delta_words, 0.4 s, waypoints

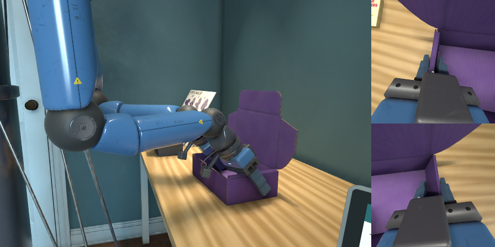R 197 277 638, 60 80 5, 34 -20 -92, 36. L 117 283 853, 50 80 35, 33 19 -92, 24. Base. Camera 309, 0 16 99, 100 0 0

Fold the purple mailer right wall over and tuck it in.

R right 2 down 1 near 2 tipright 1 close 36 L left 3 down 11 away 4 tipaway 1 tipright 1 close 1 B500500500
